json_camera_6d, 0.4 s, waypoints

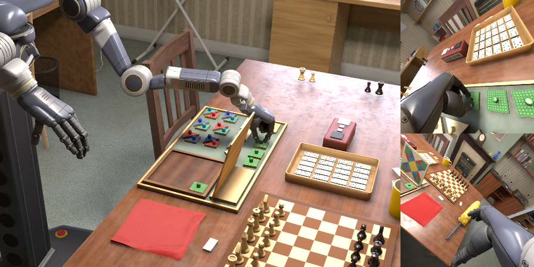R -307 23 1255, -2 86 51, 97 14 -20, 96, tips 15 -12 123, 21 106 124, 4 106 125, -13 107 122, -28 104 102. L 205 20 1928, -2 86 51, -99 7 -14, 1, tips 15 -35 124, 16 -58 125, 7 -43 74, -10 -40 65, -21 -39 59. Base. Camera 1024, 2 -86 -51
{"right": {"position": [-0.307, 0.023, 1.255], "rotation": [0.246, -0.489, 0.837, 0.969, 0.143, -0.202], "gripper": 0.096, "thumb": [0.015, -0.012, 0.123], "index": [0.021, 0.106, 0.124], "middle": [0.004, 0.106, 0.125], "ring": [-0.013, 0.107, 0.122], "little": [-0.028, 0.104, 0.102]}, "left": {"position": [0.205, 0.020, 1.928], "rotation": [0.157, 0.507, -0.847, -0.987, 0.067, -0.143], "gripper": 0.001, "thumb": [0.015, -0.035, 0.124], "index": [0.016, -0.058, 0.125], "middle": [0.007, -0.043, 0.074], "ring": [-0.010, -0.040, 0.065], "little": [-0.021, -0.039, 0.059]}, "base": [0.000, 0.000, 0.000]}

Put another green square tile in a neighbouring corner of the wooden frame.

{"right": {"position": [-0.306, 0.023, 1.255], "rotation": [0.246, -0.489, 0.837, 0.969, 0.143, -0.202], "gripper": 0.096, "thumb": [0.015, -0.012, 0.123], "index": [0.021, 0.106, 0.124], "middle": [0.004, 0.106, 0.125], "ring": [-0.013, 0.107, 0.122], "little": [-0.028, 0.104, 0.102]}, "left": {"position": [0.205, 0.011, 1.923], "rotation": [0.157, 0.507, -0.848, -0.987, 0.067, -0.143], "gripper": 0.000, "thumb": [0.016, -0.041, 0.123], "index": [0.017, -0.053, 0.124], "middle": [0.007, -0.044, 0.069], "ring": [-0.010, -0.040, 0.061], "little": [-0.021, -0.040, 0.055]}, "base": [0.000, 0.000, 0.000]}
